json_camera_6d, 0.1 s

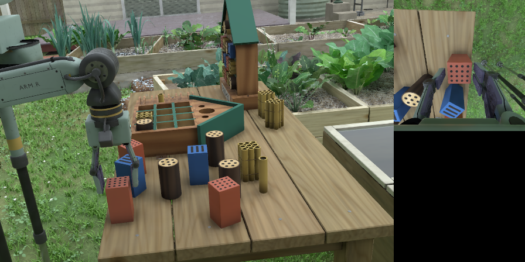R -170 106 881, 7 93 37, -99 10 -8, 60. Base. Camera 505, -7 -93 -37
{"arm": {"position": [-0.170, 0.106, 0.881], "rotation": [0.115, 0.364, -0.924, -0.991, 0.104, -0.082], "gripper": 0.060}, "base": [0.000, 0.000, 0.000]}

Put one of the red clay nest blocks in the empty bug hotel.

{"arm": {"position": [-0.170, 0.106, 0.881], "rotation": [0.115, 0.364, -0.924, -0.991, 0.104, -0.082], "gripper": 0.020}, "base": [0.000, 0.000, 0.000]}
